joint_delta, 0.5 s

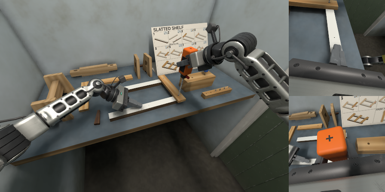R joints 48 44 -31 105 -127 67 13, 586 -204 213, 74 34 -58, 42 -91 0, 42. L joints 53 25 -61 71 -75 59 -68, 514 -5 37, 0 -83 -56, -100 0 -1, 0. Torso joints 377. Base. Camera 123 -5 456, 74 -5 -68, -6 -100 0

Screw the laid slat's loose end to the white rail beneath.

R484501497500492484499460 L499499496496495500503501 B500500500
